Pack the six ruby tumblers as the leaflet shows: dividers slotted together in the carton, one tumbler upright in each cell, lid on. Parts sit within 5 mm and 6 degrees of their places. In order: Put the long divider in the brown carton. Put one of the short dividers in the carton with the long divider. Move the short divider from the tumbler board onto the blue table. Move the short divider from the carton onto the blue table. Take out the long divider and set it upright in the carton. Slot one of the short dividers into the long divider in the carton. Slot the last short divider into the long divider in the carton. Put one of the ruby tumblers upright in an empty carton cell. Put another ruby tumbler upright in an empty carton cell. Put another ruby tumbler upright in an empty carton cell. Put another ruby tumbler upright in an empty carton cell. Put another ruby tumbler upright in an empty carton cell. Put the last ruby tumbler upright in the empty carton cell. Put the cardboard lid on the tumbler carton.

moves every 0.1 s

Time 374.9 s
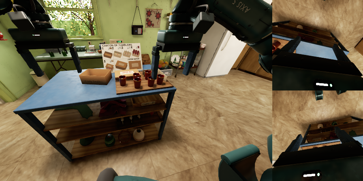C535 R531534322500600499403500476110e596513306 L435533326500600500403500475110e395511272 E485534

hold
R500498500 L500498500
R500491500e500491500 L500491500e500491500
R500483500e500482500 L500483500e500482500
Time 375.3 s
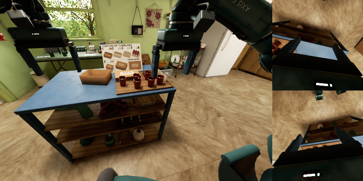C535 R531533322500600499403500476110e596512306 L435532326500600499403500475110e396511272 E485535

R500476500e500478500 L500476500e501477500
R500475500e499478500 L500475500e502478500
R500478500e499479500 L500478500e501480500
R500480500e500480500 L500480500e500480500
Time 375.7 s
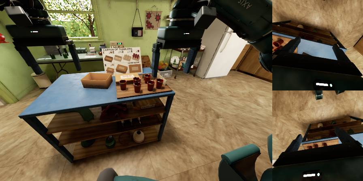C535 R531532322500600499403500476110e595513306 L435531326500600499403500475110e396511272 E485534

R500481500e500480500 L500480500e500480500
R500482500e500481500 L500481500e499481500
R500486500e502483500 L500486500e498483500
R500493500e502490500 Le497490500
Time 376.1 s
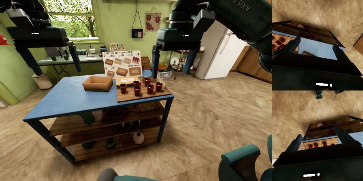C535 R531534322500600499403500476110e596513306 L435532326500600500403500475110e396511272 E485534

hold
hold
hold
hold
hold
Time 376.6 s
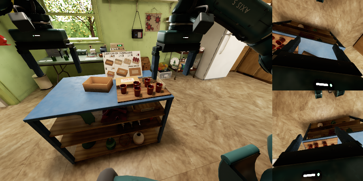C535 R531534322500600499403500476110e596513306 L435533326500600500403500475110e395511272 E485534

B505499496
B514496489
B524493481
B532490473
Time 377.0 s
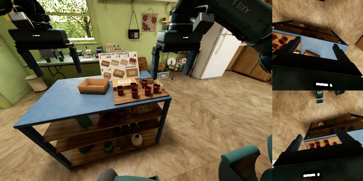C535 R531534322500600499403500476110e595513306 L435533326500600500403500475110e395511269 E485534

B541487466
B548484460
B554482455
B558481451
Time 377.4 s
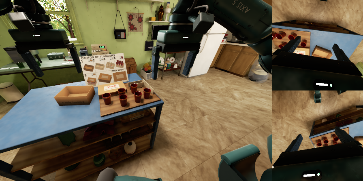C535 R531534322500600499403500476110e595513305 L435533326500600500403500475110e394511267 E485534

B562479448
B564478447
B564478446
B563479447
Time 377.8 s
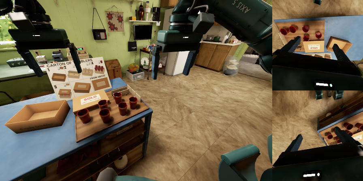C535 R531534322500600499403500476110e594513304 L435533326500600499403500475110e394511266 E485535

B561480449
B557481452
B552483456
B546485461
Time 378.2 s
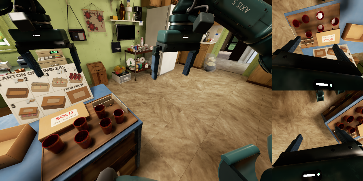C535 R531534322500600499403499476110e595513305 L435533326500600499403500475110e395511268 E485535

B538488468
B530490475
B521493482
B512497490
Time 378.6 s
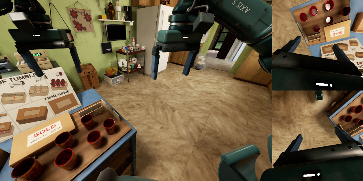C535 R531534322500600499403499476110e596513306 L435533326500600499403500475110e395511271 E485535

hold
hold
hold
hold
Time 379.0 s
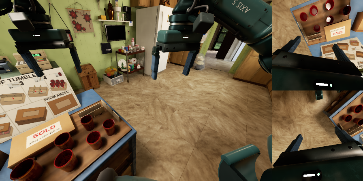C535 R531534322500600499403500476110e596513307 L435533326500600500403500475110e395511272 E485534

hold
hold
hold
E506501
E528504
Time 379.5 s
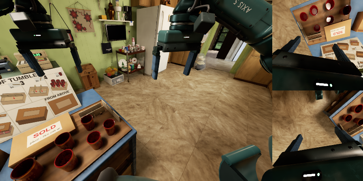C535 R532534321500600499403500476110e596513306 L436533326500600500403500475110e396511273 E485535

E560509
E593515
E618519
E629521
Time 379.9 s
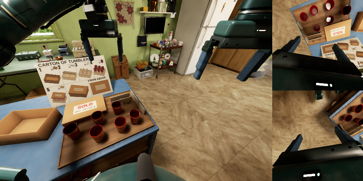C538 R566533302500600499401500517110e619511262 L480532345500600500401500516110e422510311 E509538

E624520
E603516
E570511
hold
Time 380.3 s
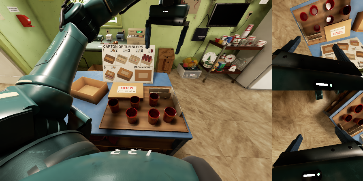C542 R590531269499600500417500556110e622510211 L529530344500600500417500555110e462508337 E533542

hold
hold
hold
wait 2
L501502500500500500460
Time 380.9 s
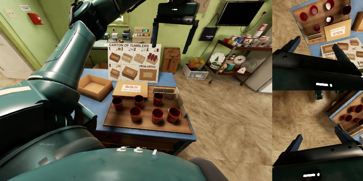C543 R591531266499600500419500558110e622510207 L533530343500600500418500558110e466508338 E535542

L507511501500497500460e501497499
L515522502500494500460e504494497
L523531502500491500460e509492495
L528538503500489500460e515497496
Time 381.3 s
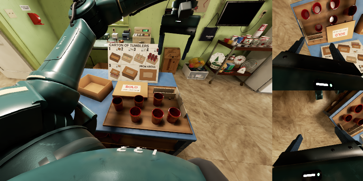C543 R592531266499600500419500559110e622510207 L539539343499600500414499551081e468506337 E535542

L529542504500488499460e520507500
L529543505500488499460
L529542505500488500463
L530543504500489500500
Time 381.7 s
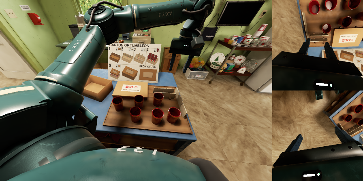C543 R591531266499600500419500558110e622510207 L550555345499600500407500536049e478511337 E535542

L530543503500489499500
L530542504500488499500
L529540504501488499500
L527538503501490499500
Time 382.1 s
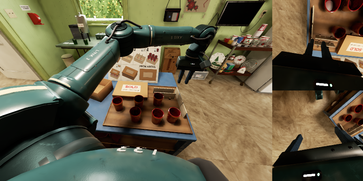C543 R591531266499600500419500558110e622510207 L564575347499600500402500517026e491521335 E535542

L520530503500492500500
L513520502500494500500
L507510501
hold
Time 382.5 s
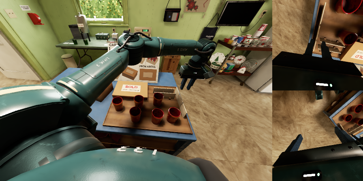C543 R591531266499600500419500558110e621510207 L571585347499600500400499508026e498526332 E535542

L501500500
hold
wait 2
L500506499
L499513498
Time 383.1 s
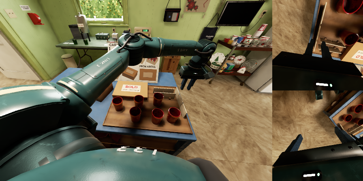C543 R591531266499600500419500558110e622510207 L571586347500600500400500509026e498527333 E535542

L499517498
L500516498500500499500
L500516497
L500516497
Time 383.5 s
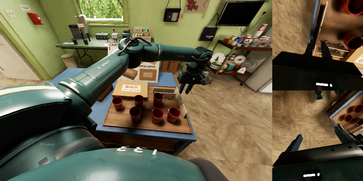C543 R591531266499600500419500558110e622510207 L571593346500600500400500509026e497530333 E535542

L500516497
L500516498
L500517499
L500518499
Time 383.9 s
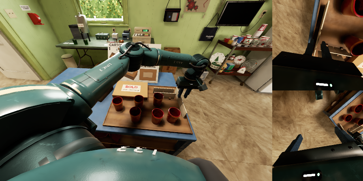C543 R591531266499600500419500558110e622510207 L571601345500600500400500509026e497534334 E535542

L500518499
L500517500
L500510500
L500503500
